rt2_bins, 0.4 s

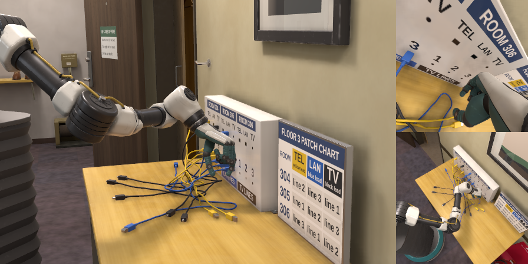R 352 -615 99, -16 -9 -98, 43 -90 1, 17, tips 15 25 124, 15 69 125, 6 44 74, -10 40 66, -21 39 59. Base. Camera -933 -1306 496, 84 50 -19, 51 -86 -2

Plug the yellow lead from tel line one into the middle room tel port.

0 113 110 123 113 159 169 212 128 128 128 128 128 128 128 128 128 128 128 128 128 128 128 128 128 128
